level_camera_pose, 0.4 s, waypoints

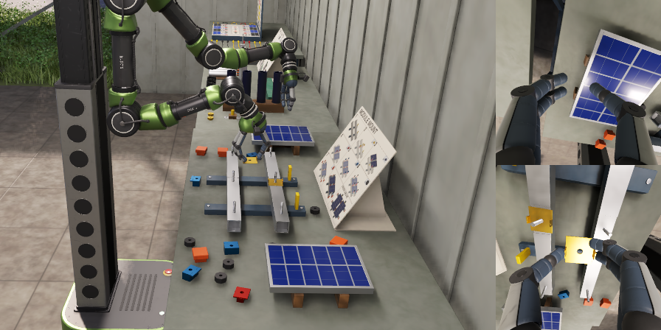R 43 701 1640, 0 100 0, -97 0 -26, 39, tips 0 -29 146, 12 24 146, -12 32 147. L 203 702 2208, 0 100 0, 24 0 -97, 33, tips 0 26 145, 12 -25 147, -12 -25 147. Base. Camera 845, 2 41 91, 100 -5 0
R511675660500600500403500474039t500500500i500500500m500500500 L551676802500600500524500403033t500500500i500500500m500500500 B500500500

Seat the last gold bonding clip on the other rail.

R499678653500600500403500478025t500502499i500502501m500494499 L551675802500600500524500403034
